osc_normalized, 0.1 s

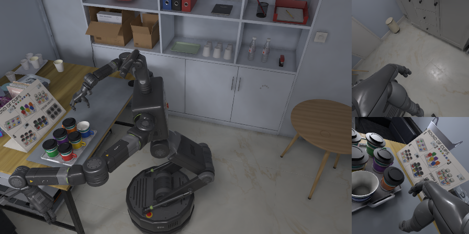R 495 -258 893, 0 -1 -100, 98 22 0, 75, tips 15 2 124, 23 91 126, 6 91 125, -10 41 65, -21 39 59. L 496 552 942, 25 -9 -97, 83 -49 26, 93, tips 15 7 124, 24 -101 126, 6 -101 126, -10 -41 66, -22 -39 59. Base. Camera -85 1235 2094, -3 -75 -66, -100 5 -1

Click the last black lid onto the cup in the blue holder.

[-0.083, -0.124, -0.019, 0.007, -0.001, -0.040, -0.55, 0.000, 0.000, 0.000, 0.000, 0.000, 0.000, 0.000, 0.000, 0.000, 0.000, 0.000, 0.000, 0.000, 0.000, 0.000, 0.000, 0.000, 0.000, 0.000, 0.000, 0.000, -0.94, 0.000, 0.000, 0.000, 0.000, 0.000, 0.000, 0.000, 0.000, 0.000, 0.000, 0.000, 0.000, 0.000, 0.000, 0.000, 0.000, 0.000, 0.000]
